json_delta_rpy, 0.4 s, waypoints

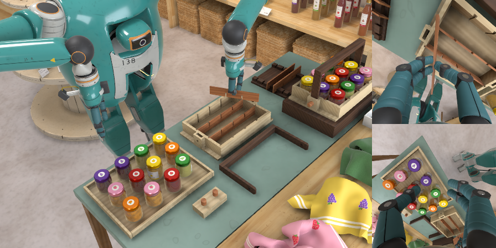R 358 -292 995, 0 1 -100, -86 51 0, 54, tips 0 -36 145, 12 35 146, -12 35 146. L 445 157 907, -11 12 -99, 48 -86 -16, 0, tips 0 8 144, 12 -7 146, -12 -7 146. Base. Camera 1193 -651 1711, -60 47 -65, 67 74 -8

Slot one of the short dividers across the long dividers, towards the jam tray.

{"right": {"position": {"x": -0.2, "y": 0.1, "z": 0.1}, "rotation": {"roll": 0.0, "pitch": 0.0, "yaw": 0.5}, "grip": 0.42, "thumb": {"thumb_x": 0.0, "thumb_y": -0.3, "thumb_z": 0.0}, "index": {"index_x": 0.0, "index_y": 0.4, "index_z": 0.1}, "middle": {"middle_x": 0.0, "middle_y": 0.4, "middle_z": 0.0}}, "left": {"position": {"x": 29.1, "y": -117.8, "z": -8.6}, "rotation": {"roll": -1.4, "pitch": 0.3, "yaw": -27.7}, "thumb": {"thumb_x": 0.0, "thumb_y": -23.6, "thumb_z": -14.9}, "index": {"index_x": 0.0, "index_y": 20.9, "index_z": -10.9}, "middle": {"middle_x": 0.0, "middle_y": 19.6, "middle_z": -10.5}}}
